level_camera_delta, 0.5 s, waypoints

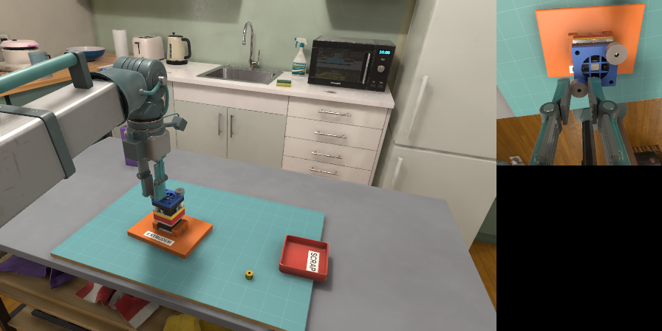R -181 348 532, 0 100 0, 90 0 -44, 19. Camera 1271, 2 47 88, 100 -4 0

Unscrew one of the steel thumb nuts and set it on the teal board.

R500498500500519500515
